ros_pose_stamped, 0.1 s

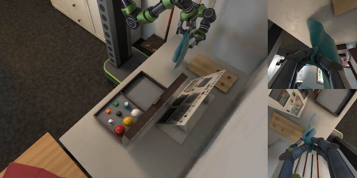R 593 -100 364, 0 0 -100, -81 -58 0, 0, tips 0 -12 144, 12 4 147, -12 3 147. L 576 -7 164, -42 -55 -72, 81 -59 -2, 0, tips 0 9 146, 12 -6 148, -12 -5 147. Base. Camera 946 -882 1120, -36 36 -86, 74 68 -3
right_pose: {position: {x: 0.5929, y: -0.0996, z: 0.3642}, orientation: {x: -0.889, y: 0.458, z: 0.000, w: 0.000}}
right_gripper: {position: 0.0000}
right_thumb: {thumb_x: 0.0000, thumb_y: -0.0118, thumb_z: 0.1443}
right_index: {index_x: 0.0115, index_y: 0.0038, index_z: 0.1466}
right_middle: {middle_x: -0.0115, middle_y: 0.0035, middle_z: 0.1466}
left_pose: {position: {x: 0.5760, y: -0.0069, z: 0.1644}, orientation: {x: 0.826, y: 0.421, z: -0.337, w: 0.162}}
left_gripper: {position: 0.0000}
left_thumb: {thumb_x: 0.0000, thumb_y: 0.0090, thumb_z: 0.1463}
left_index: {index_x: 0.0115, index_y: -0.0056, index_z: 0.1477}
left_middle: {middle_x: -0.0115, middle_y: -0.0047, middle_z: 0.1474}
base: {forward: 0.0000, left: 0.0000, turn_left: 0.000}

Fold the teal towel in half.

right_pose: {position: {x: 0.5908, y: -0.0996, z: 0.3720}, orientation: {x: -0.889, y: 0.458, z: 0.000, w: 0.000}}
right_thumb: {thumb_x: 0.0000, thumb_y: 0.0068, thumb_z: 0.1353}
right_index: {index_x: 0.0115, index_y: -0.0125, index_z: 0.1381}
right_middle: {middle_x: -0.0115, middle_y: -0.0123, middle_z: 0.1386}
left_pose: {position: {x: 0.5725, y: -0.0310, z: 0.1509}, orientation: {x: 0.814, y: 0.400, z: -0.377, w: 0.186}}
left_thumb: {thumb_x: 0.0000, thumb_y: -0.0154, thumb_z: 0.1327}
left_index: {index_x: 0.0115, index_y: 0.0148, index_z: 0.1375}
left_middle: {middle_x: -0.0115, middle_y: 0.0144, middle_z: 0.1376}
base: {forward: 0.0000, left: 0.0001, turn_left: 0.000}
